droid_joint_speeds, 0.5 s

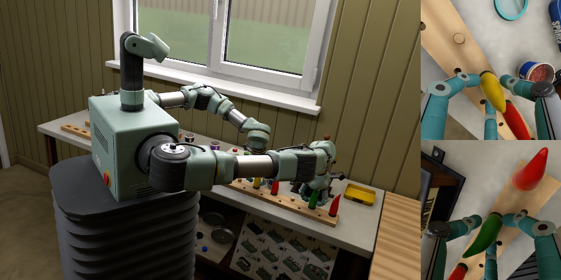R joints 87 17 -105 50 -104 71 -15, 702 -144 62, 23 12 -97, -85 -46 -26, 35, tips 0 -23 146, 23 13 146, -23 13 146. L joints 91 13 -109 83 -128 87 76, 586 66 62, 23 12 -97, 85 46 25, 34, tips 0 23 147, 22 -13 146, -22 -13 147. Torso joints 383. Base. Camera -272 -885 809, 49 76 -42, 86 -51 7

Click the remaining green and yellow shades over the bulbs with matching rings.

[-0.01, -0.01, 0.00, -0.03, 0.00, -0.01, -0.01, 0.83, 0.000, 0.002, 0.001, -0.010, -0.005, 0.000, 0.000, -0.002, 0.000, -0.01, 0.00, 0.00, -0.01, -0.01, -0.01, 0.00, 0.92, 0.000, -0.013, -0.003, -0.012, 0.008, -0.004, 0.012, 0.009, -0.004, 0.000, 0.000, 0.000, 0.000]
